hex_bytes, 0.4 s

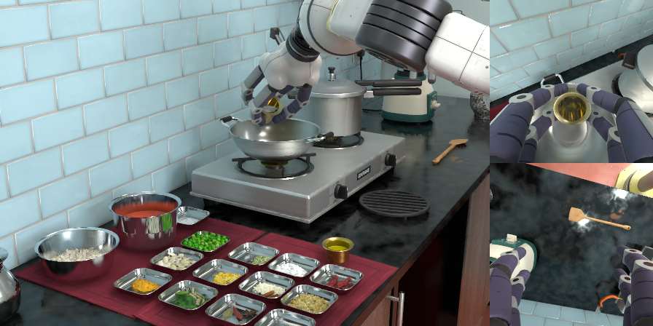R 604 416 2287, 0 100 0, -31 0 -95, 202, tips 29 -117 235, 29 116 235, -29 116 235, -29 -116 235. L 49 413 1736, -34 74 58, 86 1 50, 18, tips 30 24 234, 29 -20 233, -29 -21 234, -29 26 234. Camera 655, 0 31 95, 100 1 0

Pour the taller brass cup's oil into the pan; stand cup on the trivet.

80080180080080080000080080080080080080080080080080080080081F8037C08099A4809FBE800800800800800800800800800800800800
